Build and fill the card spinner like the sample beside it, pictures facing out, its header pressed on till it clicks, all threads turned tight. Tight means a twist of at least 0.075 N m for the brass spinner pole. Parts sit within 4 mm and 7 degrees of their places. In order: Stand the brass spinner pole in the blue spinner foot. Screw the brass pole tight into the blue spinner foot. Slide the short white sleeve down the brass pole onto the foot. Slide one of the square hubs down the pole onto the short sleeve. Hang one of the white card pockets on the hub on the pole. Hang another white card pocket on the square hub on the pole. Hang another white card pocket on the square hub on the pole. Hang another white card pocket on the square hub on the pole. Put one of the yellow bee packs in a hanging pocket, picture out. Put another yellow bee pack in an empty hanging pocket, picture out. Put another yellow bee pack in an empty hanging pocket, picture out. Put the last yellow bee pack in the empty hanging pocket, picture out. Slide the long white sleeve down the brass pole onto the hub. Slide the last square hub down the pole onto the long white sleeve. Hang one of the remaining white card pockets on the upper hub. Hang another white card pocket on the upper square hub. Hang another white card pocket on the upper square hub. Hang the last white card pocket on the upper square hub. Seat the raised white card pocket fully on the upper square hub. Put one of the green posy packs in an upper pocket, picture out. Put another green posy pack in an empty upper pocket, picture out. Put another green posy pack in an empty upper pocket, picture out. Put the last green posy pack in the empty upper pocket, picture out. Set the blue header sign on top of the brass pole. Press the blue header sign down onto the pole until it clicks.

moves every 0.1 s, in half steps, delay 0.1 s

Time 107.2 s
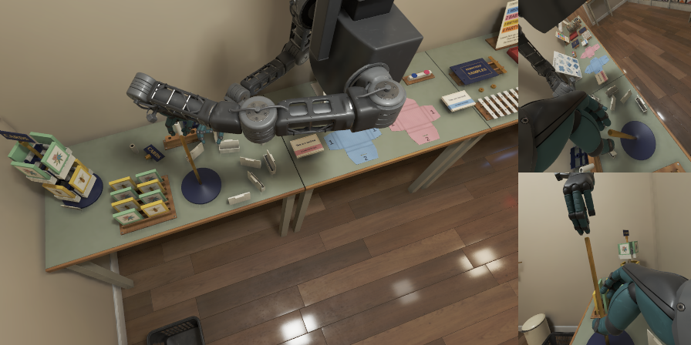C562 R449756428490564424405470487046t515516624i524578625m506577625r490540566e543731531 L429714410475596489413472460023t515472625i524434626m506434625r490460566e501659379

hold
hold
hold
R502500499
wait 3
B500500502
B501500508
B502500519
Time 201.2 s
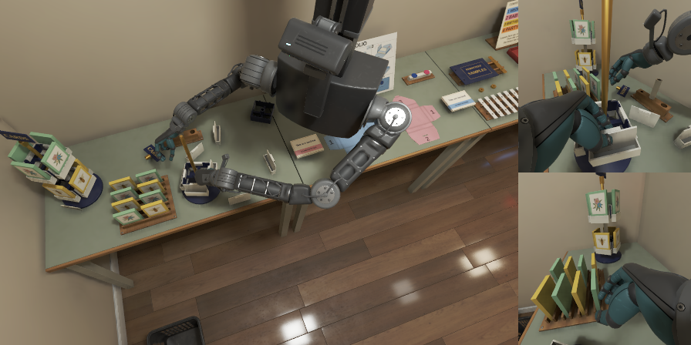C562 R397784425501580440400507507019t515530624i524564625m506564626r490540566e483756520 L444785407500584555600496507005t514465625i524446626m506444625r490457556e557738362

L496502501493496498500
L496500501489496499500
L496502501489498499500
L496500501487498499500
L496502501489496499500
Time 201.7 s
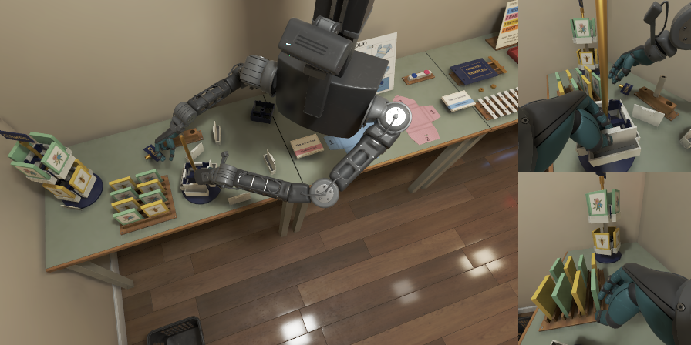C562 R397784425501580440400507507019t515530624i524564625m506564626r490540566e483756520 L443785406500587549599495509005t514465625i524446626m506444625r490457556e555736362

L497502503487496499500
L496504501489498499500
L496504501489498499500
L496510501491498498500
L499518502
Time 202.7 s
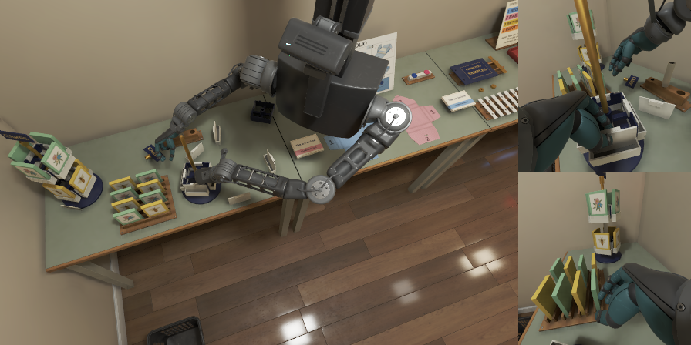C562 R397784425501580440400507507019t515530624i524564625m506564626r490540566e483756520 L442792407500592539599495513005t514465625i524447626m506444625r490457556e553735364

hold
R490484501503502497500t500494500i500506500m500506500 Lt503487496i499507498m500505498
R475464500511506493500t500492500i500508500m500508500 Lt501496499i500502499m500502499
R451442501517520487500 L498500499t500501500i500499500m500499500
R428432503522536482500 Lt500503500i500497500m500497500
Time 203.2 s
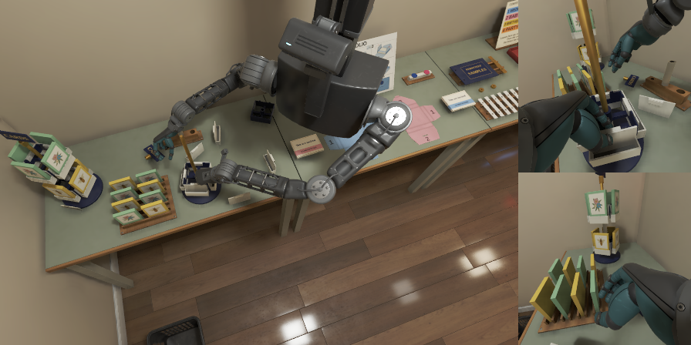C562 R395781425502581442401509509029t515525625i524569625m506569626r490540566e479755519 L443792407500592539599495513005t515465625i525446626m507443625r490457556e553735363

R406438498521550480500e361476440 Lt500505500i499495500m500495500
R393454494520556482500i500501500e359462431 Lt500506499i499490499m500492500r500502504
R388482483514562490500e375460422 Lt500503499i499492499m500496500r500501505
R393508473510564497500 L501498498t501500499r500501506
R412534458506566507500 L502484491t501499500i500499500r500501506
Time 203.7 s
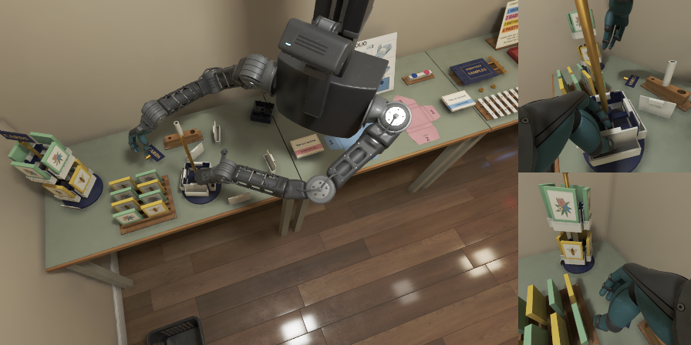C562 R371768424494590456416518550035t515522624i524572625m506572626r490540566e448749503 L442792407500592539599495513020t514472624i524437625m507436625r490458559e553735364

R430548447504564515500 L502464485
R452554438506560521500 L508438475r500501503
R473552437506556523500 L520422466t500499500
R488546439506546523500 L543420461e538468440
R496538445505534519500 L563432464e553474436
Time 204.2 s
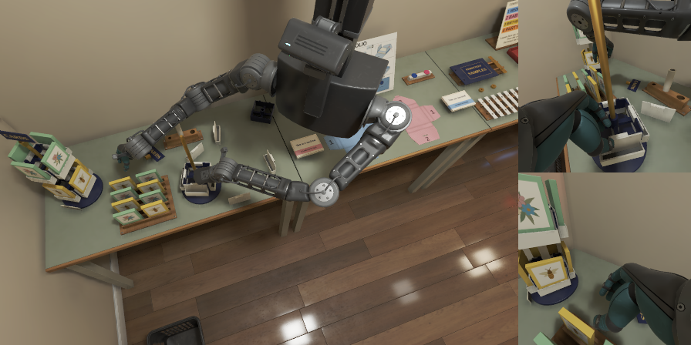C562 R354779412463589473453507588036t515522624i524572625m506572626r490540566e435749477 L444781402499592539599495513019t515471624i524436625m507436625r490460565e555731358

R500528461506520513500 L567452473e557482443
R500518477504510507500 L559466482
R499510490501502504500 L541480489
R499504496501500502500 L527488493
hold
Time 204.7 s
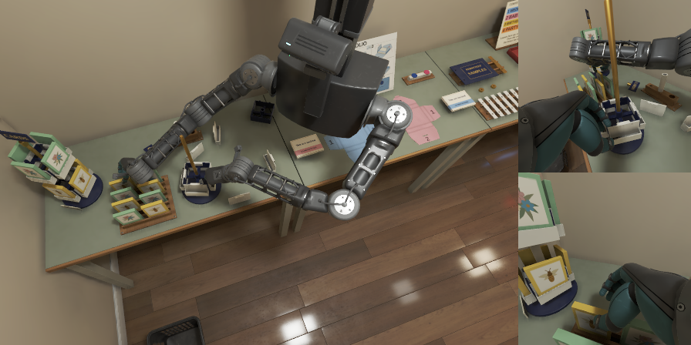C562 R353785403450585484469500595036t515522624i524572625m506572626r490540566e436751462 L458769395499592538599496513019t515470624i524436625m507436625r490460566e567727345

L504498499
hold
hold
R489522497t500505500i500495500m500494500
R478540494498498501500
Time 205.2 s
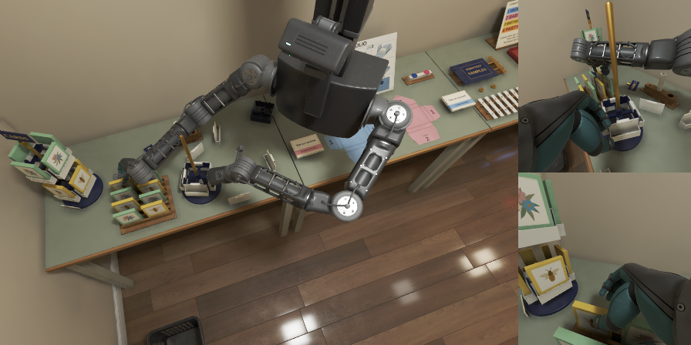C562 R353785403449585484468499595035t515522624i524572625m506572626r490540566e436751462 L460768395500592539599495513019t515470624i524436625m507436625r490460566e569727345

R473546493t500505500i500495500m500494500
R478536494t500505500i500495500m500494500
R486522495t500504500i500495500m500494500
Rt500504500i500495500m500494499
Rt500504500i500495500m500494499
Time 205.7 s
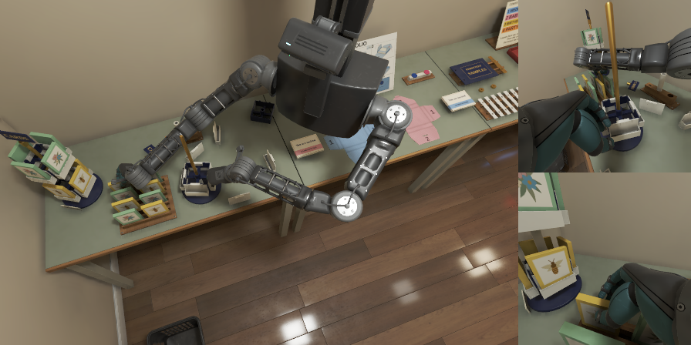C562 R347794402450585483468500595018t515530624i524563625m506561626r490540566e437752457 L460768395500592539599495513019t515470624i524436625m507436625r490460566e569727345

Rt500505500i500495500m500495500
Rt500502500i500495500m501500500
R500500500t500500499i500495500m500501500
Rt500503499i499499500m500498499
Rt500510498i499498499m500495499r500500499
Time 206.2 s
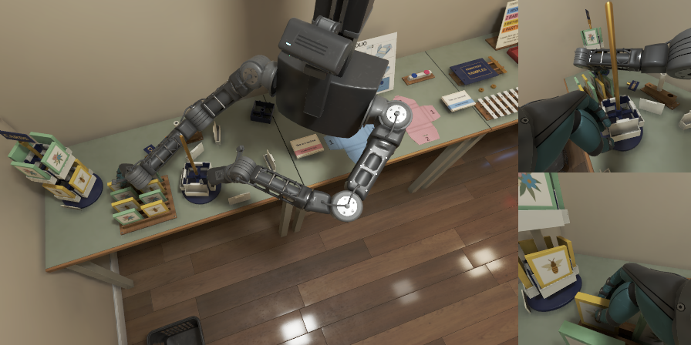C562 R348794402449585483468500595012t515531625i524557626m506559626r490540566e437752457 L460768395500592539599495513019t515470624i524436625m507436625r490460566e569727345

Rt501515496i498496498m500493497r500500497
Rt501517495i499493497m499492497
R500496500t501515495m499492496r500500497
R500478500t501515495r500500497
R500450500r500500497
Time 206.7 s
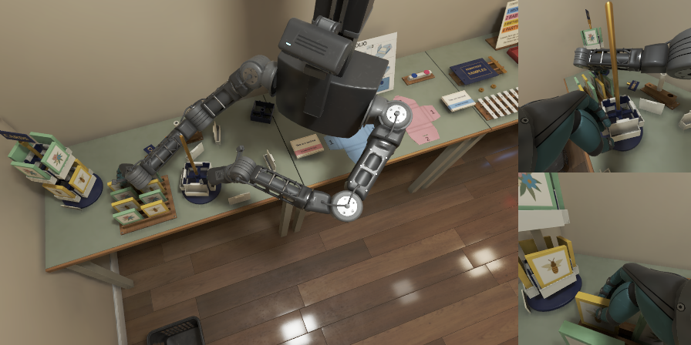C562 R348794402450585483468500595009t515533624i524558625m506558625r490540563e437752457 L460768395500592539599495513019t515470624i524436625m507436625r490460566e569727345

R496418499
R492392502500496500500r500500497e474470518
R486376508501484502500e469462537
R480372518501468502500
R479384529498450501500r500501498
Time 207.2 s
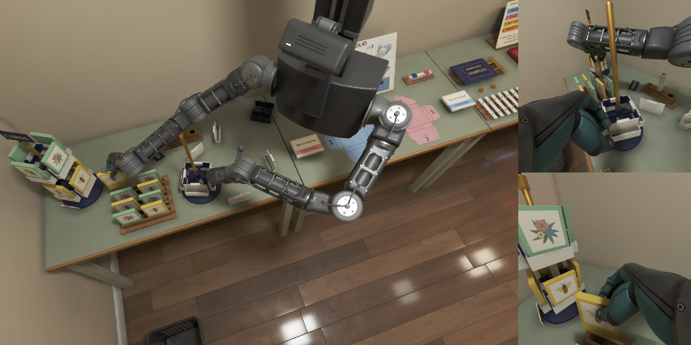C562 R346769403450584479461500592009t515534624i524558625m506557625r490540558e432746461 L460768395500592539599495513019t515470624i524436625m507436625r490460566e569727345

R483400536496434501500
R493418543497426503500e506472623
R502434547497424503500m499492496r500501499e524486612
R516452552496426501500
R526462557496426501500
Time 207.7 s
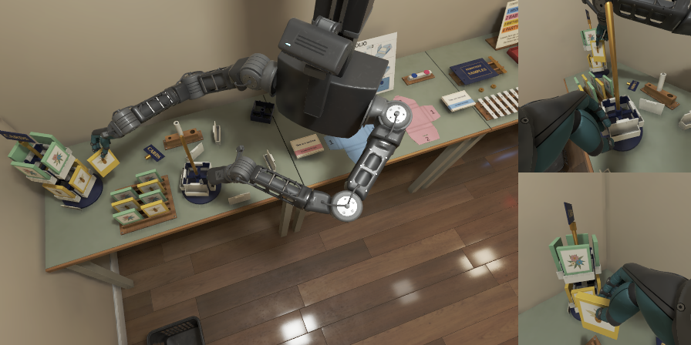C562 R344748412470583453416501555009t515534624i524558625m506557625r490542556e431739487 L460768395500592539599495513019t515470624i524436625m507436625r490460566e569727345

R538476562498426501500
R550486563498426501500
R564498561498426501500
R576508558498426501500
R588518551500426500500
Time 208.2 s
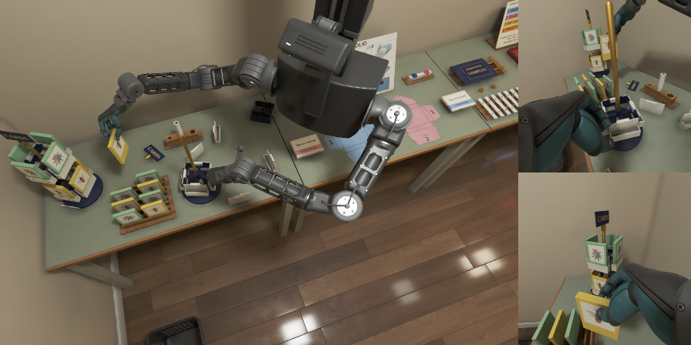C562 R358743427504581442400500493009t515533624i524558625m506557625r490542556e445745504 L460768395500592539599495513019t515470624i524436625m507436625r490460566e569727345

R596524542500424500500
R605530534502424499500
R611536526502424499500
R616540514502424499500
R617544503502424499500
